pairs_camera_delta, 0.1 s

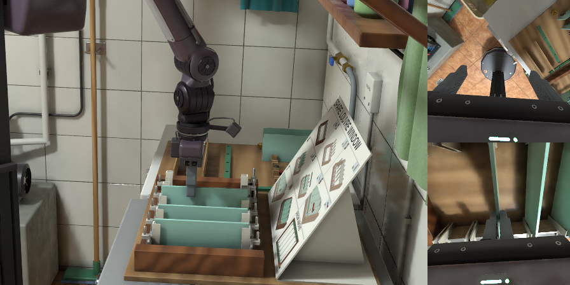R -49 102 1466, -4 95 32, -4 31 -95, 4. L -150 -468 1975, -4 95 32, 68 26 -69, 110. Base. Camera 669, 4 -95 -32

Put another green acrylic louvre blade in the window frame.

R: position x=-1 y=+11 z=+4 rotation rx=+0.0 ry=+0.1 rz=-0.1 grip=-4 | L: position x=+0 y=+0 z=+0 | base forward=+0 left=+0 turn_left=+0.0
